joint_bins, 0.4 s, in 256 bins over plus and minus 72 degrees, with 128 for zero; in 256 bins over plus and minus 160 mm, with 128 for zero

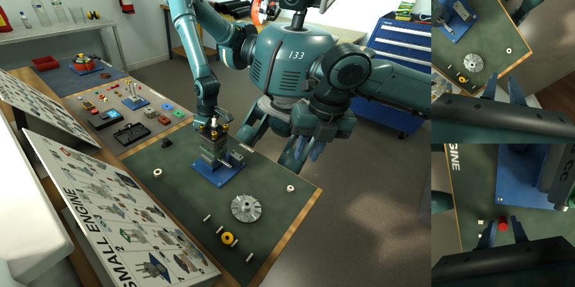R joints 132 12 -141 118 -59 42 144, 370 -88 23, 0 0 -100, 95 32 0, 33. L joints 111 59 -88 114 -71 103 -86, 386 248 187, -1 0 -100, -59 81 0, 25. Torso joints 264. Base. Camera 791 319 528, -56 -49 -67, -67 74 2

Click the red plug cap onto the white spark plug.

127 128 128 127 129 129 127 24 128 128 128 128 128 128 128 57 128 128 128 128
